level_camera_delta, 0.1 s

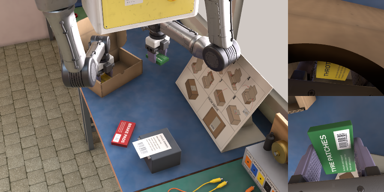R 55 943 1339, 0 100 0, 71 0 70, 52. L -181 1032 1301, 0 100 0, 71 0 71, 53. Base. Camera 1916, 0 66 75, 100 0 0

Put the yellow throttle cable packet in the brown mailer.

R500500500500500500498 L501506500500500500497
